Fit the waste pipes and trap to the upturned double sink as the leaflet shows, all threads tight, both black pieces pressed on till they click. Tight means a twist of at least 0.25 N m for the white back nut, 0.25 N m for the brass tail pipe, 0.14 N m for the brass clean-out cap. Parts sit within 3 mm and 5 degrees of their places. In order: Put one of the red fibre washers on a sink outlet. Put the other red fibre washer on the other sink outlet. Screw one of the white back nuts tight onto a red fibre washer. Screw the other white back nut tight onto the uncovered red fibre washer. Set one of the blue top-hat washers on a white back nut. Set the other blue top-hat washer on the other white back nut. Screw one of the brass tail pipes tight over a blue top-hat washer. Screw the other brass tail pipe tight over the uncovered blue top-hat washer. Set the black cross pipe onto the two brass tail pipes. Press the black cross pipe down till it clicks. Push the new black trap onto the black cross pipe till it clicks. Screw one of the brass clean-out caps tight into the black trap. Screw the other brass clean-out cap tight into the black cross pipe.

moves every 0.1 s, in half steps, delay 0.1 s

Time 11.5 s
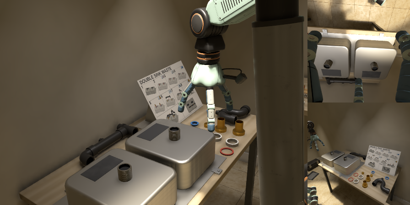C523 R529589440500600500412500453142t500418647i571541647m429541647e568494369

hold
B501498502
B505494506
B510488513
B515483519
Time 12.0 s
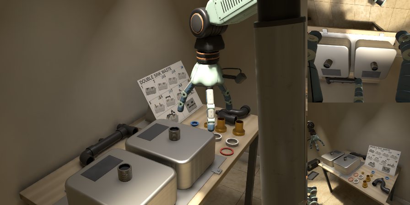C523 R528589442501600500413501451142t500418647i571541647m429541647e570494372

B519478525
B523473530
B526470533
B528467536
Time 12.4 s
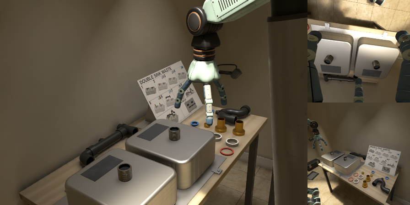C523 R527589452501600500417501444142t500418647i571541647m429541647e574494386

B529467537
B530466539
B529467538
B528468536
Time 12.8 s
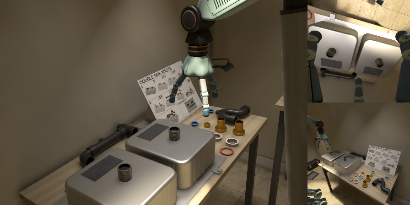C523 R524589465501600500424500435142t500418647i571541647m429541647e578494404

B526470533
B523473529
B519478524
B514483519
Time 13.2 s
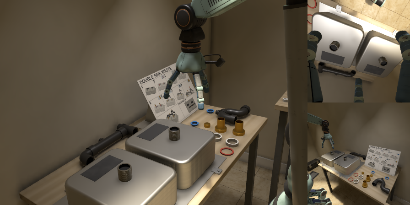C523 R520589475500600500430500428142t500418647i571541647m429541647e580494420

B509489513
B505495506
hold
hold
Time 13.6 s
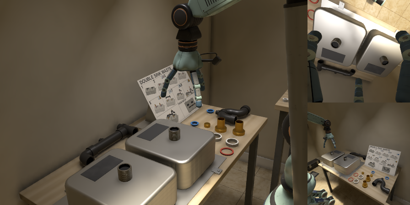C523 R519589478500600500432500426142t500418647i571541647m429541647e580494424

hold
hold
hold
hold
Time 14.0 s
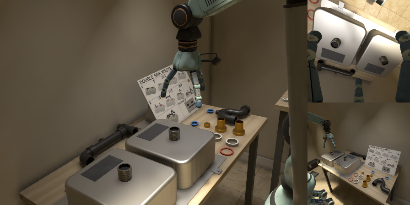C523 R519589477500600500432500426142t500418647i571541647m429541647e580494424

hold
R500502500
R500512500e500512500
R500528500e500528500
R502542498e500540502
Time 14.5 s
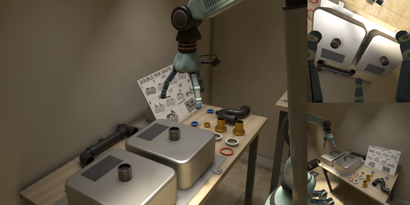C523 R519592478501600500432500426142t500418647i571541647m429541647e580497424

R500548500e498542502
R498548502e498540502
R498540500e500538500
R500526500e505536497
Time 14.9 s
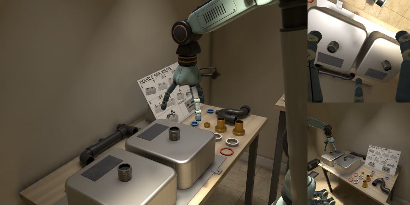C523 R519602477501600500432500426142t500418647i571541647m429541647e579506424

hold
hold
hold
hold
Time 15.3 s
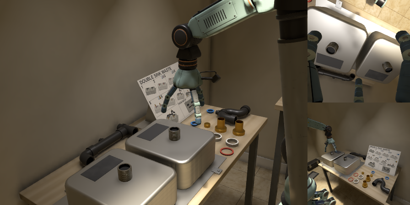C523 R519603478500600500432500426142t500418647i571541647m429541647e580509424

hold
R511504498t500508500i493496500m507496500
R521508496t500512500i490494500m510494500
R540516494500504500500t500511500i490494500m510494500
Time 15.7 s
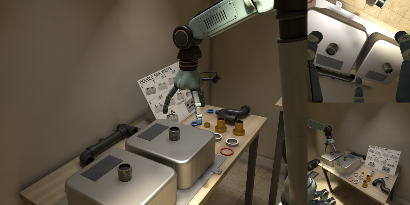C523 R521604477500600500432500426133t500425647i565537647m435537647e581508423

R557524493500508500500t500509499i491495499m509495499
R573532495500512500500t500506500i491495500m509495500
R586540497500518500500t500505500i490495500m510495500
R589544502500524498500t500505500i490494500m510494500
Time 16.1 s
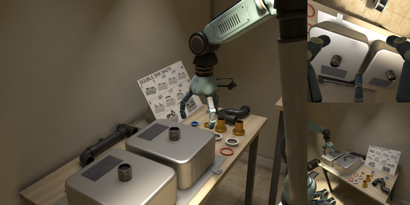C523 R536611476500600500426500433110t500435647i554531647m446531647e585508417

R590548510500528498500t500507500i490494500m510494500
R584550519500530498500t500508500i490494500m510494500
R580554527500530498500t500508500i491495500m509495500
R574558536500528498500t500508500i496498500m504498500
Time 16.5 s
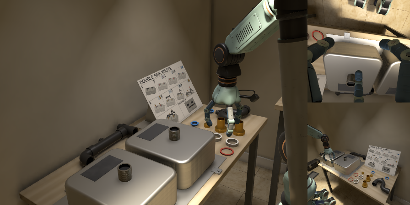C523 R553621479500600500414500449089t500442647i543525647m457525647e584508414

R564560546500528498500t500508500i497498500m503498500
R553560558502530498500t500509500
R545562567502530498500t500501500i493496499m507496499
R534562572500528498500t500511498i481489495m519489495
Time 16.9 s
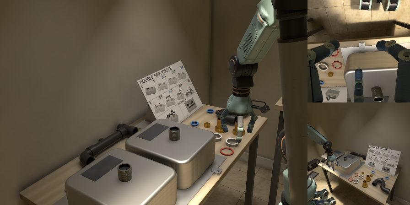C523 R567634490500600500405500469077t500452647i540523647m460523647e577509426

R525564579500530498500t500504499i495497499m505497499
R514562582502530500500t500502500i505503501m495503501
R505560583502528500500
R497558583502528500500
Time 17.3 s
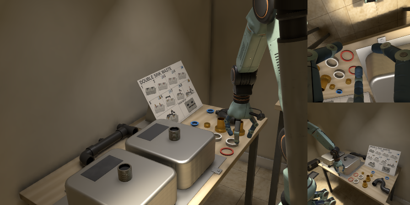C523 R572649509500600499400500493068t500456646i536521646m464521646e573519455

R493560584502526500500
R490560580502520498500
R487562575502516498500
R486560556502510500500
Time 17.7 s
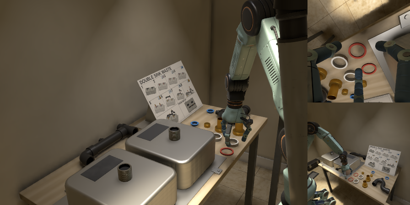C523 R570662526500600500401500510073t500455647i538522647m462522647e571531473

R490552537
R494540517
R497526505
R498514500
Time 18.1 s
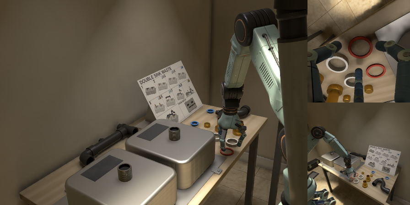C523 R568671531500600500401500512073t500455647i538522647m462522647e570538480

R500504500500500500500
R500500500
hold
R498502500i499500500m501500500
R496510499t500504499i494497499m506497499
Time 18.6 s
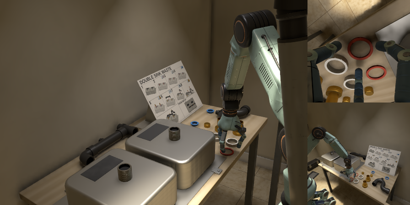C523 R568672531500600500401500512073t500455647i538522647m462522647e570538480

R492518500t500503500i498499500m502499500
R494524501t500506500i494496499m506496499
R498522500t500500501i500500501m500500501
R500514498t500500501i501500500m499500500
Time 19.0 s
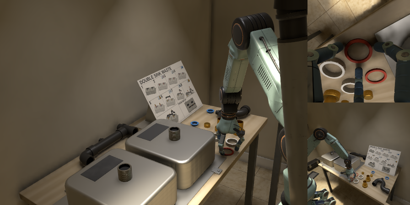C523 R567676531500600500401500511063t500459646i534520646m466520646e569541482

Rt500499500
Ri502501500
Rt500506499i496498500m504498500
R500500500t500505500
Rt500505500
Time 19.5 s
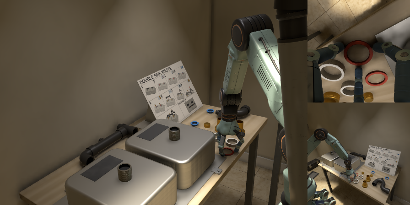C523 R567677531500600500401500512061t500461646i533519646m466520646e569542483

Rt500505500i496498500m504498500
Rt500505500i496498500m504498500
Rt500501500i499499500m501499500
Rt500505499i493495498m507495498
hold
Rt500507498i492495498m508495498
R500498500
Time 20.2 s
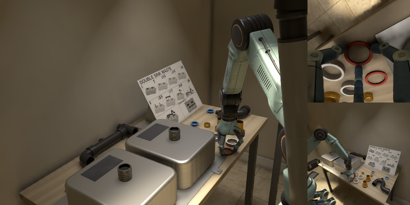C523 R567677531500600500401500512053t500465647i529517646m469517646e569542483

R500496500
R500498500t500505499i494496498m507497498
R500498500t500504499i494497498m506497498
Rt500505499i493496498m507496498
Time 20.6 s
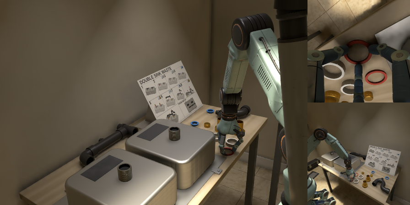C523 R567676531500600500401500512044t500470645i526514646m473515646e569541482

R500498500t500506498i491496497m508496497
Rt500507498i490495497m510495497
Rt500508498i489494497m511494497
R500496500i488494496m512494496
R500482500t500509497i487493495m513493495
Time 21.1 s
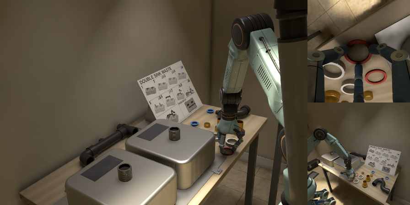C523 R567675531500600500401500512044t500470646i526514646m474515646e569541482

R500460500t500510496i486493494m514492494
R501426496t500511496i485492494
R500398492
R495380483
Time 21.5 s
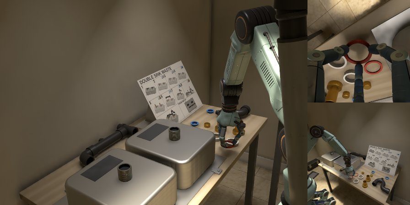C523 R567660530500600500401500512044t500470646i526514646m474515646e570532473

R493370474
R493370466
R490374459
R486376450
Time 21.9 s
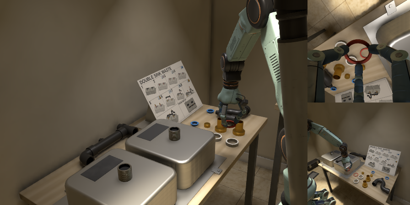C523 R566635525500600501401500512044t500470646i526514646m474515646e572521458

R482380441
R477384432
R473388425
R467398422
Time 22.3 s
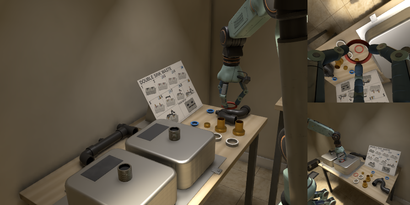C523 R561606509500600501401500512044t500470646i526514646m474515646e577510430

R463402415
R454412409
R444420405
R432432404498498502500
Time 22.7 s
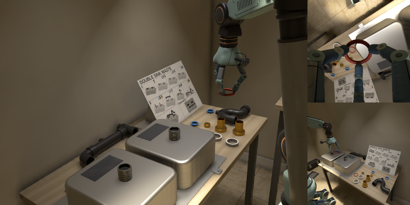C523 R551586489501600501401500512044t500470646i526514646m474515646e585508410

R424446405
R411462406
R402480412
R390500420
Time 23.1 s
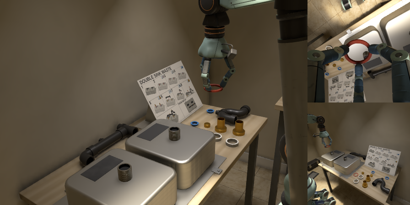C523 R533578469501600501401500511043t500470646i526514646m474515646e596508409

R382518429
R378534440
R378548450
R378560460
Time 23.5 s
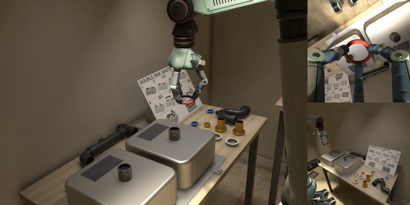C523 R508584456501600501401501511044t500470646i526514646m474515646e587508422

R380570469
R384580478
R391586485
R396594491
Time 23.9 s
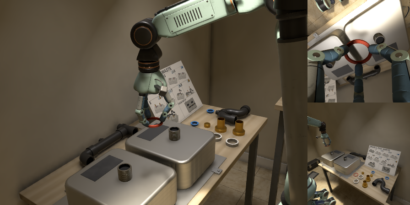C523 R484600450501600501401501511044t500470646i526514646m474515646e564513429

R403600494
R421604496
R439604498
R465582499500500502500
